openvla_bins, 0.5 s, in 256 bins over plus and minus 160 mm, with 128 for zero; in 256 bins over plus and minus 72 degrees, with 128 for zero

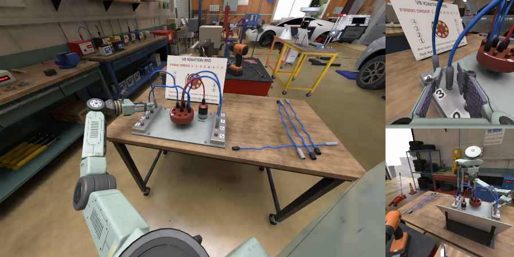R -251 -133 752, 75 -17 63, 62 51 -60, 33. Base. Head -29 41. Camera 1351, 0 -75 -66

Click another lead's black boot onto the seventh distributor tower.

114 121 95 127 126 127 69 128 128 128 128 128
